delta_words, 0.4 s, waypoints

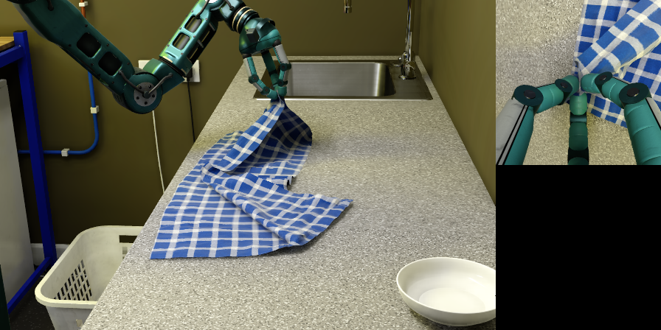R 55 377 1505, 33 90 -28, -74 43 51, 4, tips 0 -7 154, 10 6 153, -10 6 153. Camera 1432, -1 34 94, 100 3 0

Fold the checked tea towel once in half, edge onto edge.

R left 29 down 30 away 36 tipnear 9 cw 2 tipright 13 close 4t500515492i484491490m515492491
